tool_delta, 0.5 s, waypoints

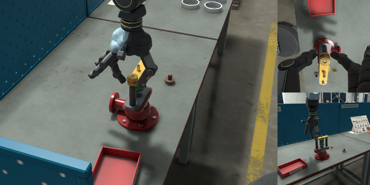R -14 662 931, 0 100 0, -94 0 34, 38, tips 0 -31 176, 30 117 163, 0 29 178, -30 123 158. Camera 881, 1 61 79, 100 -1 0

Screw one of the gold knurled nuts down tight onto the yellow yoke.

R476505500499500481499t500500500i500507494m500500500r500501499
